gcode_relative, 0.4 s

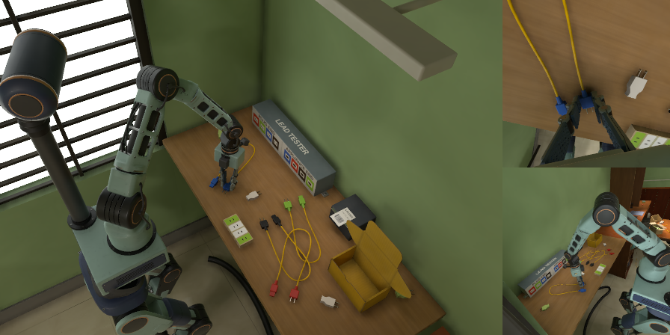R 444 129 23, -9 -4 -99, 51 -86 -1, 25. Base. Camera -63 -806 1378, 35 54 -76, 85 -53 1

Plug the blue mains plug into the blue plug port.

G91 G1 X-2.3 Y1.1 Z43.3 A-1.2 B-0.3 C8.6 S0.0
